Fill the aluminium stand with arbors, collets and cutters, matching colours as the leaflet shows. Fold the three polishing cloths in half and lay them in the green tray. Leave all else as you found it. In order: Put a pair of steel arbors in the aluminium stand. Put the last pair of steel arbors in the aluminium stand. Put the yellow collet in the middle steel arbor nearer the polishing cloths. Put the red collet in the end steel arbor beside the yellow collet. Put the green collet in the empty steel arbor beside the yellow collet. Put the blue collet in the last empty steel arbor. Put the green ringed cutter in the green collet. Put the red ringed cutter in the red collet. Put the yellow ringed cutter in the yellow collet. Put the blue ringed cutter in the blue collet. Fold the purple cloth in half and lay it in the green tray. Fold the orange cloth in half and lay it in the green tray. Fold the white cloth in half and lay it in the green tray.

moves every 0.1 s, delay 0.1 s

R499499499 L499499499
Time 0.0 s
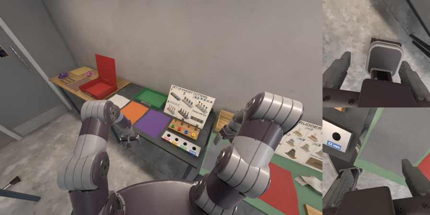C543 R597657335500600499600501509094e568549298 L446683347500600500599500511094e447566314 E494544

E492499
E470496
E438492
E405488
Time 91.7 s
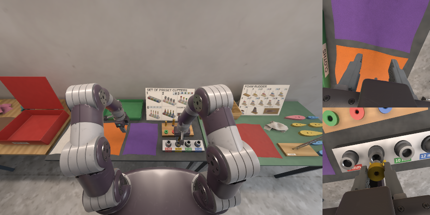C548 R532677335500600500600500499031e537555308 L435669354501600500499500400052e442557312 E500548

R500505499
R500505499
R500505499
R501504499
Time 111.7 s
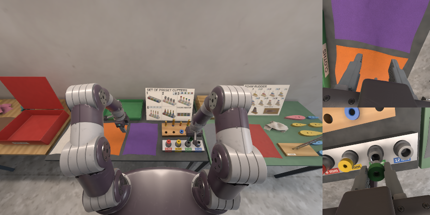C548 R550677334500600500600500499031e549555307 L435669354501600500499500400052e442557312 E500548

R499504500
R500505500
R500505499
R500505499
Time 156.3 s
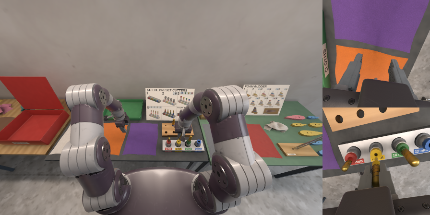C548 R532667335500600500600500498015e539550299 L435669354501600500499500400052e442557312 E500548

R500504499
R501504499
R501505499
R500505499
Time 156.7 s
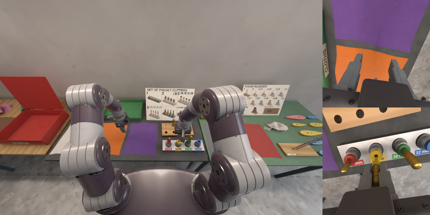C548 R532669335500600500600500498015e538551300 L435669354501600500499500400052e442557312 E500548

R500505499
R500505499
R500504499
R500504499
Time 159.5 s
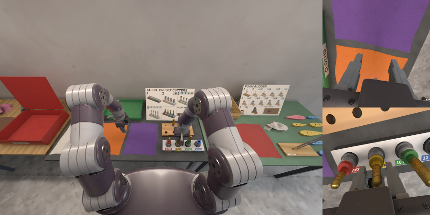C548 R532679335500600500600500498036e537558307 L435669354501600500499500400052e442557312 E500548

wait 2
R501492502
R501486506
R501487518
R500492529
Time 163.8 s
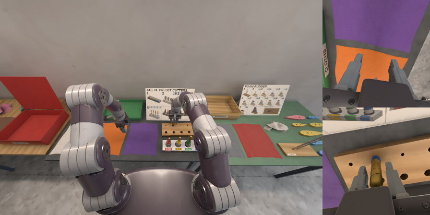C548 R526689378500600500600500499036e534582329 L435669353501600500499500400052e442557312 E500548

R501505499
R501505499
R500505499
R500504499
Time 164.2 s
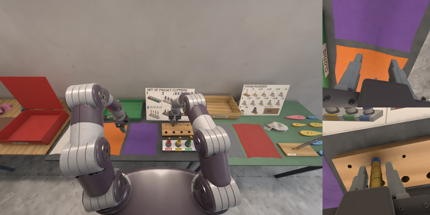C548 R526691378500600500600500499036e534584330 L435669353501600500499500400052e442557312 E500548

R500502499
hold
hold
R501499499500500500464
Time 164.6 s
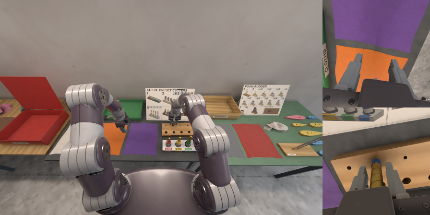C548 R526693378500600500600500499036e534585331 L435669353501600500499500400052e442557312 E500548

hold
hold
hold
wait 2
R500491499
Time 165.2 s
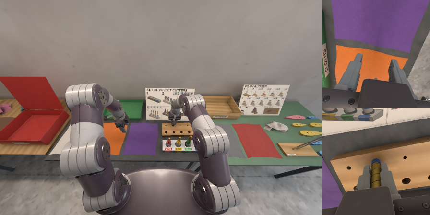C548 R526693378500600500600500499020e534585331 L435669353501600500499500400052e442557312 E500548

R500481499
R500472499
R501468498
R503467497
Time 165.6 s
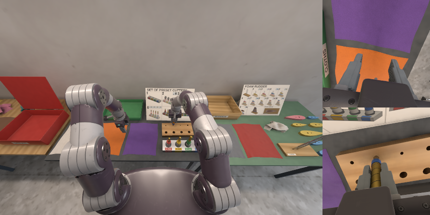C548 R526685378500600500600500499020e534580329 L435669353501600500499500400052e442557312 E500548

R506470495
R511476492
R517482488
R523487484
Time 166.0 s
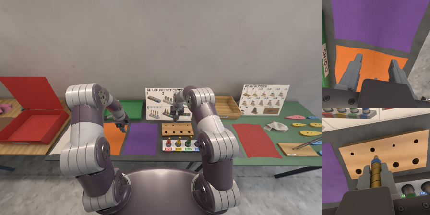C548 R530673376500600500600500499020e536571324 L436669353501600500499500400052e442557312 E500548

R526491482
R528493481
R528493481
R528493480
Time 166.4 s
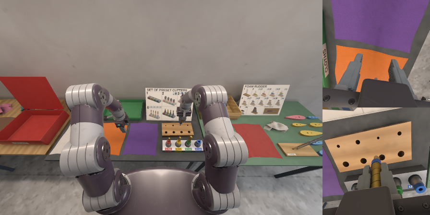C548 R540670369499600500600501499020e542564319 L435669353501600500499500400052e442557312 E500548

R528492481
R528493480
R528493480
R528493481500501499500
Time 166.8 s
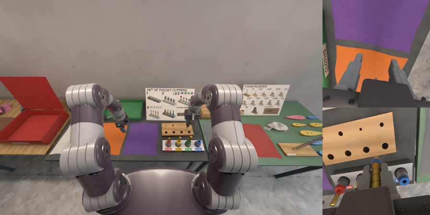C548 R552667360499600500600501499020e548559314 L435669353501600500499500400052e442557312 E500548

R528493481
R526493480
R524494479
R519496476
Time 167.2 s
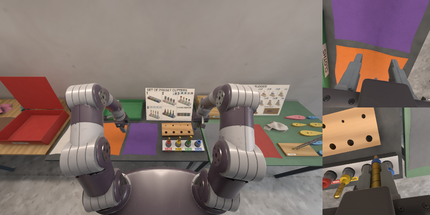C548 R563664352500600501600500498020e554555308 L435669353501600500499500400052e442557312 E500548

R514498473
R508500469
R503501468
R500501474
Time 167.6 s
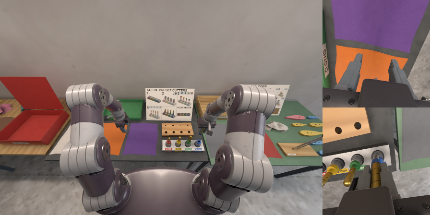C548 R568664340500600501600500498020e557551301 L435669354501600500499500400052e442557312 E500548

R499500483
R500500491
hold
R500499499
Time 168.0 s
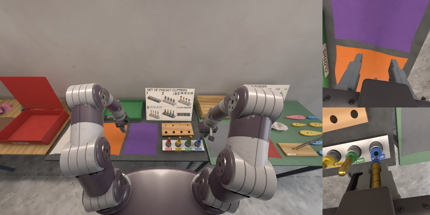C548 R568665334500600500600500498020e557549297 L435669354501600500499500400052e442557312 E500548

hold
hold
R499501499
R499503500
R500504500
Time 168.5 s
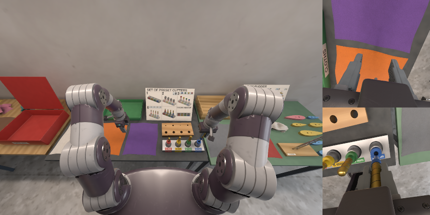C548 R568665334500600500600500498020e557549297 L435669354501600500499500400052e442557312 E500548

R500504499
R500504499
R500504499
R500505499
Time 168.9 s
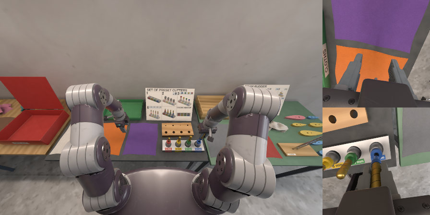C548 R568667335500600500600500498020e557551299 L435669354501600500499500400052e442557312 E500548

R500505499
R500504499
R500504499
R500504499
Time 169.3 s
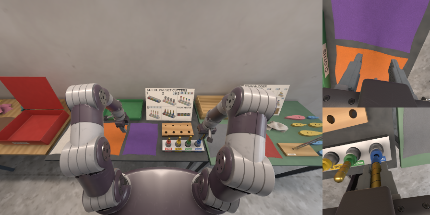C548 R568670335500600500600500498020e558552300 L435669354501600500499500400052e442557312 E500548

R500504499
R500504499
R500505499
R500505499
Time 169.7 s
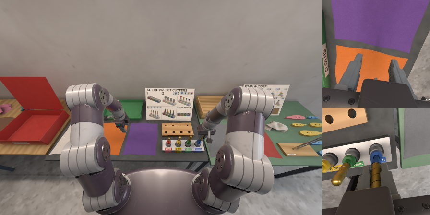C548 R568672335500600500600500498020e558553302 L435669354501600500499500400052e442557312 E500548

R500504499
R500504499
R500504499
R500504499
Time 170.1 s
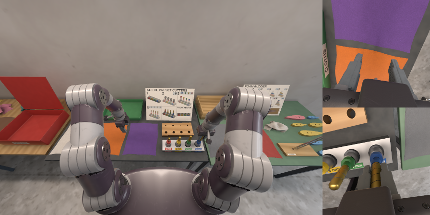C548 R568674335500600500600500498020e559555304 L435669354501600500499500400052e442557312 E500548

R500504499
R500505499
R500505499
R500504499
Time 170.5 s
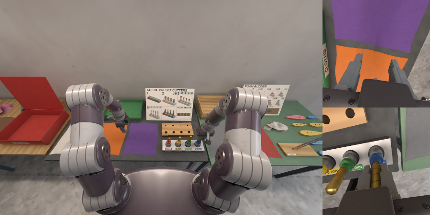C548 R568677335500600500600500498020e559556305 L435669354501600500499500400052e442557312 E500548

R500504499
R500504499
R500499499
hold
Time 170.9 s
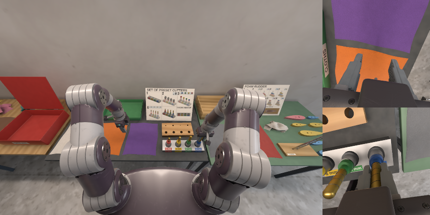C548 R568678335500600500600500498020e560558306 L435669354501600500499500400052e442557312 E500548

hold
hold
hold
hold
R500499499500500500532
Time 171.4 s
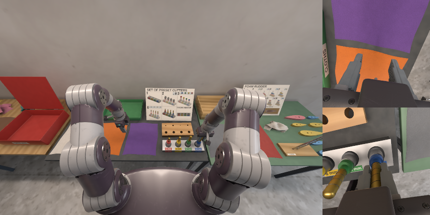C548 R568678335500600500600500498020e559558306 L435669354501600500499500400052e442557312 E500548

hold
hold
hold
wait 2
R499495499500496500500
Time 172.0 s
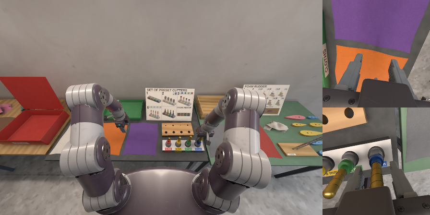C548 R568678335500600500600500498052e559558306 L435669354501600500499500400052e442557312 E500548

R499490499500491500500
R500485499500486500500
R500482499500484500500
R500481499500483500500
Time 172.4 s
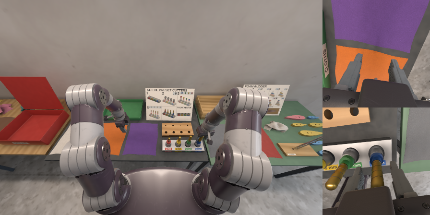C548 R568675335500600500599500511052e559555304 L435669354501600500499500400052e442557312 E500548

R500481499500482500500
R500481499500483500500
R500482499500483500500
R500484499500483500500
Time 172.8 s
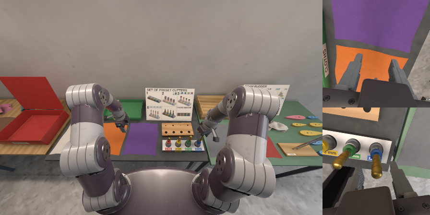C548 R568667335500600500593500536052e557550298 L435669354501600500499500400052e442557312 E500548

R501487499499482500500
R502490500499482500500
R503491501500483500500
R504492501500483500500
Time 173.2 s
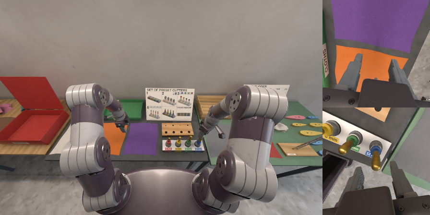C548 R568661335500600500581500559052e556547295 L435669354501600500499500400052e442557312 E500548

R505493501500483500500
R506495502500483500500
R507495503500483500500
R507496503500483499500
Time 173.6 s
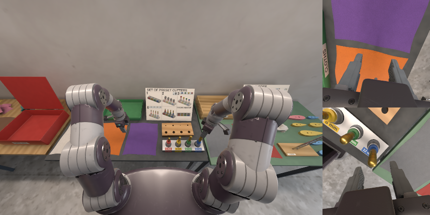C548 R570658336499600500563501578052e557547294 L435669354501600500499500400052e442557312 E500548

R506496502500483499500
R505496502500483500500
R505496502500482500500
R505497502501482500500
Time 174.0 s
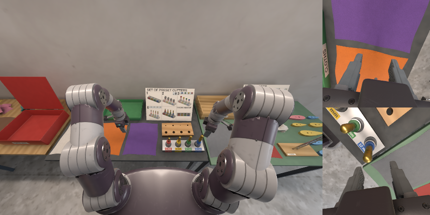C548 R573657337500600500541501591052e558547294 L435669354501600500499500400052e442557312 E500548

R505496502501483500500
R506496502500483500500
R506496502500484499500
R504497501500487499500
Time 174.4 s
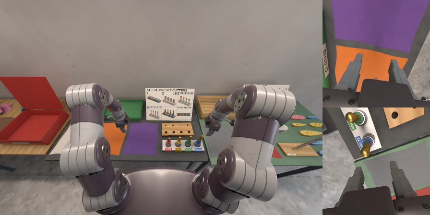C548 R575655339499600500515500599052e559547295 L435669354501600500499500400052e442557312 E500548

R502498500500491500500
R501499500
hold
hold
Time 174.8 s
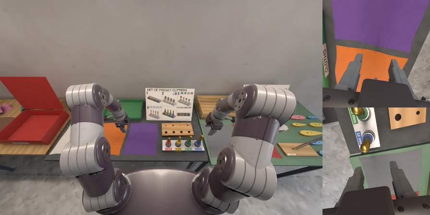C548 R577655339500600500501500600052e559547295 L435669354501600500499500400052e442557312 E500548

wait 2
L501499499
B500501500
L502499499 B500502500
L502499498 B501503500
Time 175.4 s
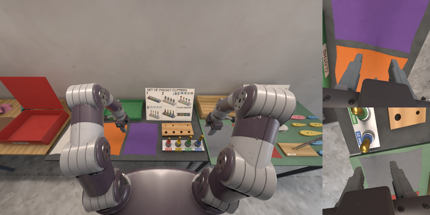C548 R577655339500600500501500600052e559547295 L436669354501600500499500400052e442557312 E500548

L503500498 B501504500
L504500499 B500504500
L504500498 B500505500
L505499497 B501505500
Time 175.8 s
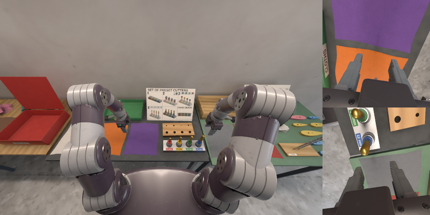C548 R577655339500600500502500600052e560547295 L437669353501600500499500400052e443557312 E500548

L506499498 B501506500
L506499499 B501507500
L507499498 B501507500
L507500497 B501508500
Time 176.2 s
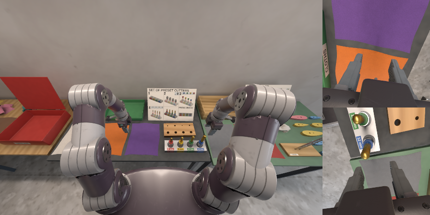C548 R577655339500600500502500600052e559547295 L440669353501600500499500400052e445556312 E500548

L508499498 B501509499
L509499498 B502509499
L509499498 B502509500
L510499498 B501510500
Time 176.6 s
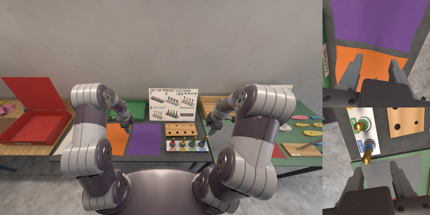C548 R577655339500600500502500600052e560547295 L444669352501600500499500400052e447556312 E500548

L510499498 B501511500
L510499497 B502511500
L511500497 B502512500
L512500498 B502513500
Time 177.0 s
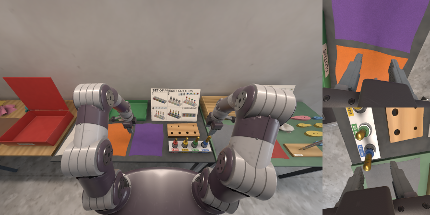C548 R577655339500600500502500600052e560547295 L448669352501600500499500400052e450556311 E500548

L512499498 B502513500
L512499497 B502513499
L513499496 B501513499
L514499497 B502514500
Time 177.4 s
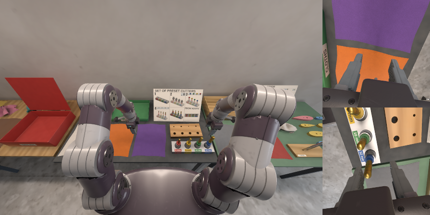C548 R577655339500600500502500600052e560547295 L454669351501600500499500400052e453555311 E500548

L514499497 B502515500
L514499498 B502515500
L513500497 B502515500
L514499497 B502516500
